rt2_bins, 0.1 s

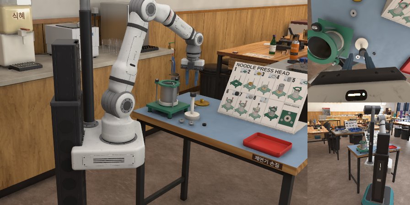R 435 286 187, 0 0 -100, 90 -44 0, 34. Base. Camera 49 -1415 656, 11 94 -32, 99 -11 3

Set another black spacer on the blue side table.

0 121 144 133 129 128 141 177 128 128 128
